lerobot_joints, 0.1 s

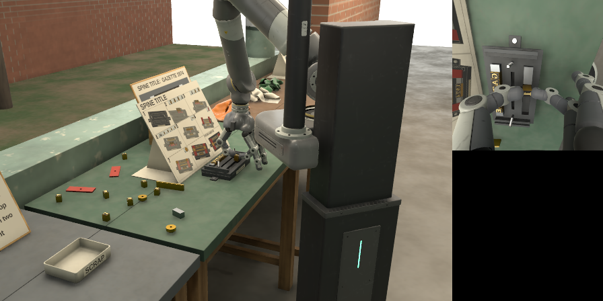R joints -50 44 -38 130 63 33 77, 445 112 843, 3 4 -100, -68 -73 -4, 12, tips 0 -19 157, 30 94 177, 0 16 160, -30 95 176. Torso joints 817. Base. Camera -1040 677 1462, 88 -31 -35, -33 -94 0
{"j1.pos": -50.5, "j2.pos": 44.2, "j3.pos": -38.5, "j4.pos": 130.3, "j5.pos": 62.7, "j6.pos": 33.4, "j7.pos": 77.4, "grip.pos": 8, "thumb_x.pos": 0.0, "thumb_y.pos": -19.2, "thumb_z.pos": 157.1, "index_x.pos": 30.3, "index_y.pos": 94.3, "index_z.pos": 176.5, "middle_x.pos": 0.0, "middle_y.pos": 15.7, "middle_z.pos": 159.7, "ring_x.pos": -30.3, "ring_y.pos": 94.9, "ring_z.pos": 176.2, "t1.pos": 816.6, "forward.pos": 0.0, "left.pos": 0.0, "turn_left.pos": 0.0}

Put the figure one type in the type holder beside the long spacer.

{"j1.pos": -50.1, "j2.pos": 44.8, "j3.pos": -37.8, "j4.pos": 130.4, "j5.pos": 64.1, "j6.pos": 32.6, "j7.pos": 76.5, "grip.pos": 0, "thumb_x.pos": 0.0, "thumb_y.pos": -13.6, "thumb_z.pos": 154.3, "index_x.pos": 30.3, "index_y.pos": 94.2, "index_z.pos": 176.6, "middle_x.pos": 0.0, "middle_y.pos": 6.7, "middle_z.pos": 155.1, "ring_x.pos": -30.3, "ring_y.pos": 94.9, "ring_z.pos": 176.2, "t1.pos": 816.6, "forward.pos": 0.1, "left.pos": 0.0, "turn_left.pos": 0.0}
